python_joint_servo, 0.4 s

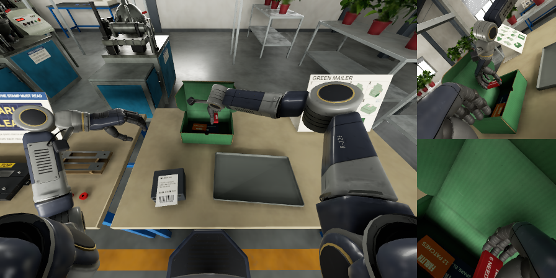R joints 10 96 -108 65 63 -55 69, 661 -15 901, 8 0 -100, 100 2 8, 60, tips 15 7 124, 21 82 125, 4 83 125, -13 83 121, -28 79 109. L joints 64 47 -36 95 93 -97 -47, 462 272 991, 21 -37 -91, -45 78 -42, 49, tips 15 -15 125, 21 -79 125, 4 -79 125, -13 -79 121, -27 -82 109. Torso joints 520. Base. Head 0 50. Camera 111 2 1377, 64 0 -77, 0 -100 0
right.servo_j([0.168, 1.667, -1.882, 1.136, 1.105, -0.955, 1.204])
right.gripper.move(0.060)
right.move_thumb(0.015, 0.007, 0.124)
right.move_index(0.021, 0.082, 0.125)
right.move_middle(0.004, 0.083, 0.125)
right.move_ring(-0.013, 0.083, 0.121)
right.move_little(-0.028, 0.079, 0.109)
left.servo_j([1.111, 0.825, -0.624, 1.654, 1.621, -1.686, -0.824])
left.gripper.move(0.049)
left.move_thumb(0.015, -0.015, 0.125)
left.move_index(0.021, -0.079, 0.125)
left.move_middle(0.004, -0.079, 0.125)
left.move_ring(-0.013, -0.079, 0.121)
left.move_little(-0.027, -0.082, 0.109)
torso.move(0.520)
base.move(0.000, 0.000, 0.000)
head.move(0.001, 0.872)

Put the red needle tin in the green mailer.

right.servo_j([0.069, 1.520, -1.945, 0.985, 0.982, -0.908, 1.329])
right.gripper.move(0.045)
right.move_thumb(0.015, 0.026, 0.123)
right.move_index(0.021, 0.070, 0.124)
right.move_middle(0.004, 0.078, 0.125)
right.move_ring(-0.013, 0.080, 0.121)
right.move_little(-0.028, 0.078, 0.109)
left.servo_j([1.112, 0.824, -0.624, 1.654, 1.622, -1.686, -0.825])
left.move_ring(-0.013, -0.080, 0.122)
head.move(0.002, 0.871)
